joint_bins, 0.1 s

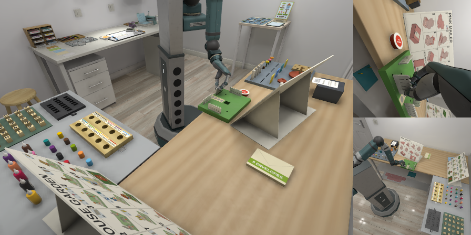R joints 97 58 116 -47 -47, -17 -543 862, -48 -34 -81, 49 -87 8, 0, tips 16 38 125, 25 53 126, 6 55 125. Torso joints 749. Base. Camera -529 -1293 1357, 27 74 -62, 94 -35 -2

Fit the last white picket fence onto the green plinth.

128 128 128 128 128 0 128 128 128 128 128 128 128 128 128 128 128 128 128
